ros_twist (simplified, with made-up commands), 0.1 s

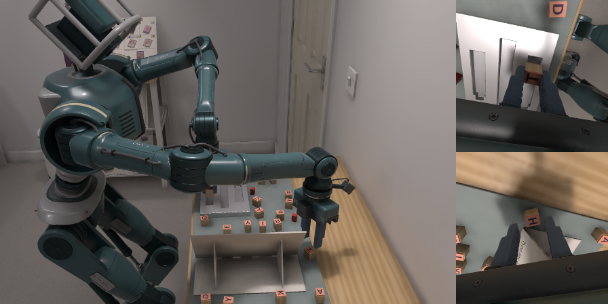R 601 -323 68, -4 -6 -100, 48 -88 4, 35. L 349 -93 78, 1 0 -100, -100 5 -1, 21. Base. Camera 373 -1108 751, 3 88 -48, 100 -5 -3

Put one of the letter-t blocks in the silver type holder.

right_twist: {linear: {x: 0.000, y: 0.000, z: 0.000}, angular: {x: 0.00, y: 0.00, z: 0.00}}
right_gripper: {position: 0.035}
left_twist: {linear: {x: -0.001, y: -0.005, z: -0.005}, angular: {x: 0.02, y: -0.06, z: 0.08}}
left_gripper: {position: 0.000}
cmd_vel: {linear: {x: 0.000, y: 0.000}, angular: {z: 0.00}}
